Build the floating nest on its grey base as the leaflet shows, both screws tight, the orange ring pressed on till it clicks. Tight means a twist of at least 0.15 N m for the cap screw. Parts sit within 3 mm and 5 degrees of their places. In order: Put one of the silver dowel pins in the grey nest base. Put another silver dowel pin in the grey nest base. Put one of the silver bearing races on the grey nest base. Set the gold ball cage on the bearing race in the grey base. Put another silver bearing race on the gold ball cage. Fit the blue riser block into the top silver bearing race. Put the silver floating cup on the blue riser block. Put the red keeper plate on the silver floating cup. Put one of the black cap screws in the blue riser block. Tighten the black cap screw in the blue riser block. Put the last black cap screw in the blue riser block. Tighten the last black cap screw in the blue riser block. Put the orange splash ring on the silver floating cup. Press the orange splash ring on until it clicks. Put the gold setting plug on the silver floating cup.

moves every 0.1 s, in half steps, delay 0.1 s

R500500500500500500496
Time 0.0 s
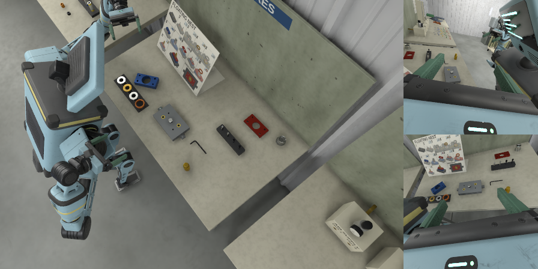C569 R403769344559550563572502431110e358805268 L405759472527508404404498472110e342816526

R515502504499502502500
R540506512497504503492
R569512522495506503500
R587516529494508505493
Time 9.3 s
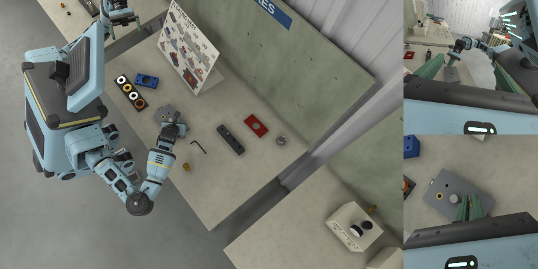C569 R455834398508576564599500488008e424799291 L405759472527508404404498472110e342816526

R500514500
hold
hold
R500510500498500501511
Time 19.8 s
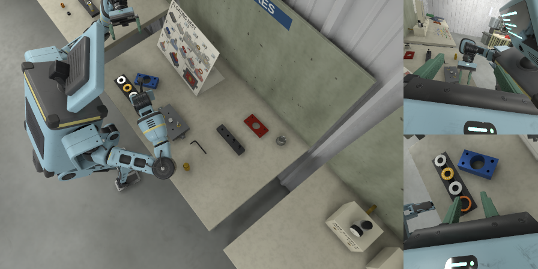C569 R408823434478578558594500535042e448803333 L405759472527508404404498472110e342816526

R418506574498482499506e504494622
R418508574498482499500e497498618
R419514572498480499507e488502613
R421518573498480499500
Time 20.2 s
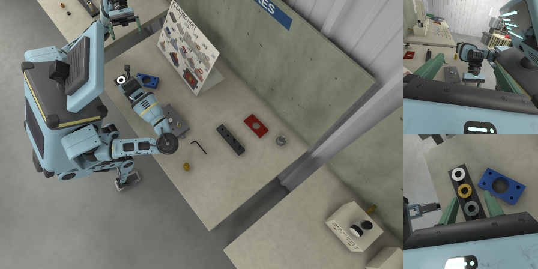C569 R390824450471580553588500548055e449803360 L405759472527508404404498472110e342816526

R421520571500482500507
R426524568501482498500
R444532550500486500500
R471542527500494500500
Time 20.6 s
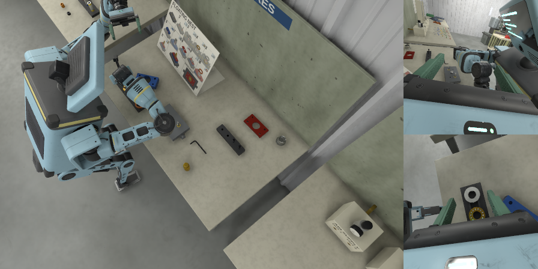C569 R373829465465581547580500560069e443804384 L405759472527508404404498472110e342816526

R491538508
R500518500
hold
hold
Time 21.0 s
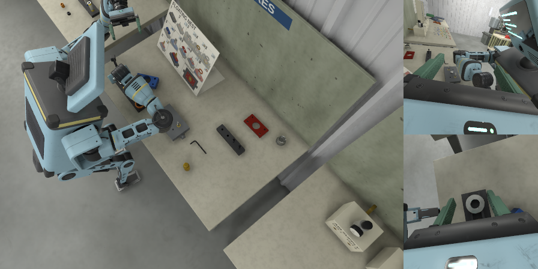C569 R369836469464581546578500562069e440808388 L405759472527508404404498472110e342816526

R500500500
R502508501
R508524502
R510534503
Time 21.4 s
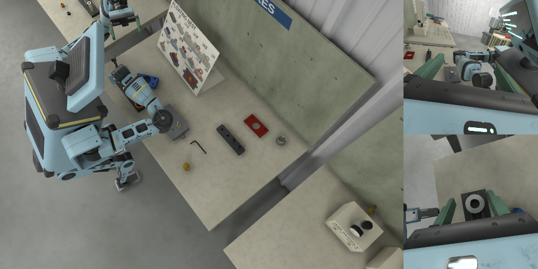C569 R370837469463581546578500562069e440809387 L405759472527508404404498472110e342816526

R506536502
R502530499
hold
R500502500
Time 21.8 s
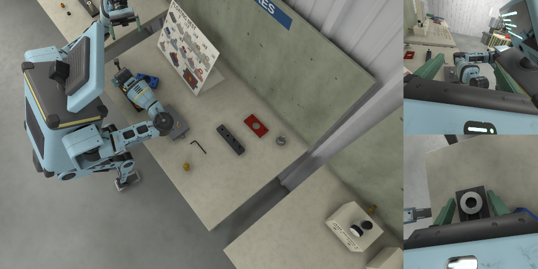C569 R371844469463581546578500562069e440813386 L405759472527508404404498472110e342816526

hold
R500500500500500500470
hold
hold
hold
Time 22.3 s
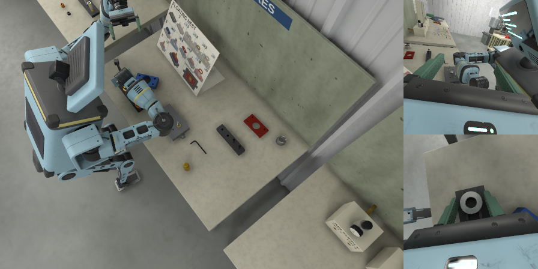C569 R371844469463581546578500562049e440813385 L405759472527508404404498472110e342816526

hold
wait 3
R501480498
R506458493e507470498
R528454475e519468472
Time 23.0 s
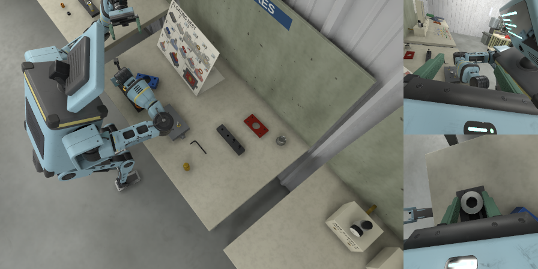C569 R371841469463581546578500562048e440813386 L405759472527508404404498472110e342816526

R553462455e527478441
R569468441e533486416
R575472434
R576476432
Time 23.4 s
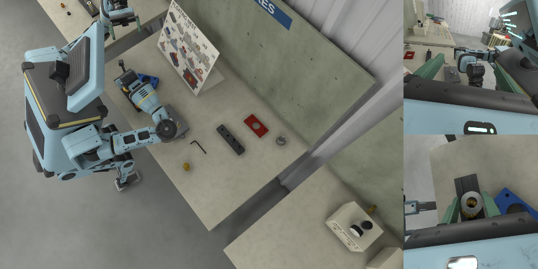C569 R383833459463581546579500562048e446807374 L405759472527508404404498472110e342816526

R576478432
R576482431
R576486431
R578488431
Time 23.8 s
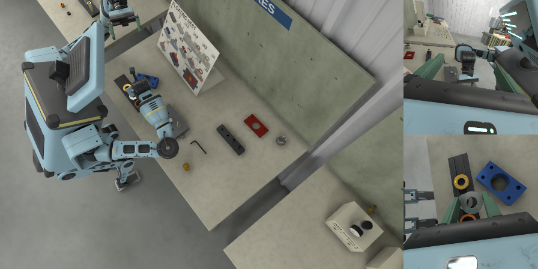C569 R399828444463581546578500562048e449806353 L405759472528508404404498472110e342816526

R578488431e491490404
R576490431
R578492431501500498500
R579498429
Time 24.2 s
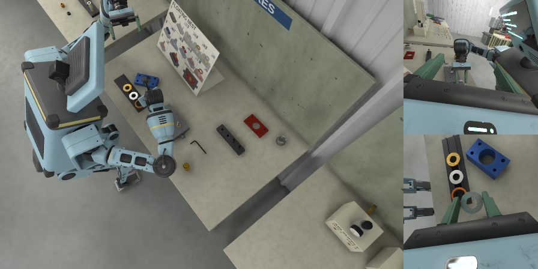C569 R416826429463581546578500562048e447805332 L405759472528508404404498472110e342816526

R578500431
R576502431
R576504432
R570508437e478490454
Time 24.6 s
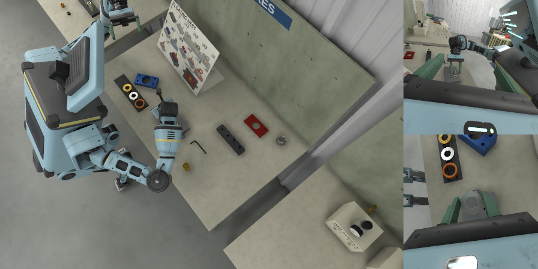C569 R433826414463580547578500562048e442804317 L405759472527508404404498472110e342816526

R559516446
R537528467
R514536487
R502526499
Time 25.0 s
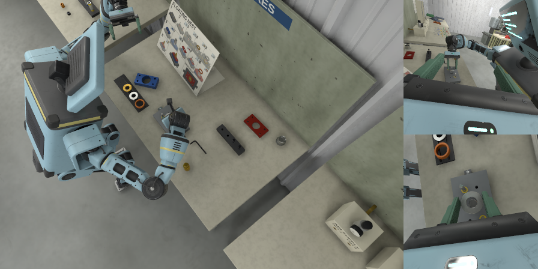C569 R444830404463580546578500562048e438804308 L405759472527508404404498472110e342816526

R500510500
hold
hold
R498510499
R496518499
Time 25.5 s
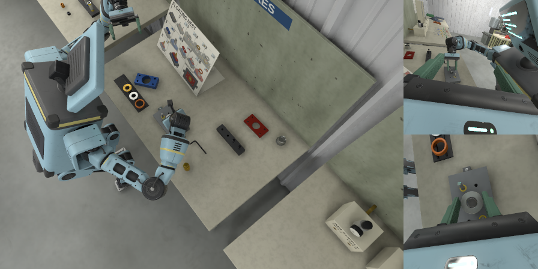C569 R444832404463581546578500562048e437805308 L405759472527508404404498472110e342816526

R498522499
R500520500
R500522500
R500524500
